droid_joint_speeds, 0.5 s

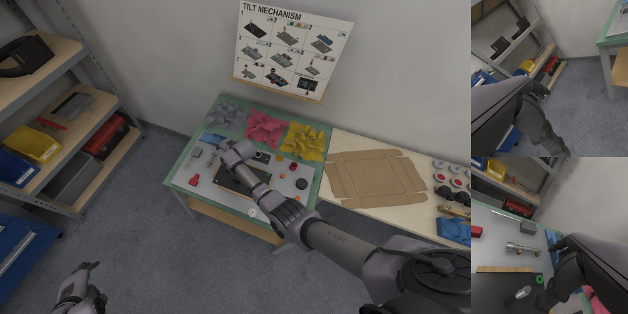R joints 29 2 49 3 -37 -2, 643 -288 822, 7 0 -100, 100 0 7, 71, tips 15 -13 123, 26 105 125, 5 43 76, -11 40 66, -27 37 59. L joints -5 14 106 11 -63 4, 456 339 889, 0 0 -100, -100 0 0, 96, tips 15 12 123, 26 -105 124, 5 -106 125, -16 -106 122, -40 -102 103. Torso joints 571. Base. Head -36 60. Camera 214 -39 1668, 41 -29 -87, -58 -81 0

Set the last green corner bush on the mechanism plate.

[-0.27, 0.09, 0.56, -0.02, -0.31, 0.34, 0.42, 0.001, 0.025, 0.002, -0.002, -0.026, 0.002, 0.000, 0.000, 0.000, 0.000, 0.000, 0.000, 0.000, 0.000, 0.000, -0.01, 0.00, 0.00, 0.00, 0.00, 0.00, 0.00, 0.000, 0.000, 0.000, 0.000, 0.000, 0.000, 0.000, 0.000, 0.000, 0.000, 0.000, 0.000, 0.000, 0.000, 0.000, 0.000, 0.000, 0.000, 0.000, 0.00, 0.00]
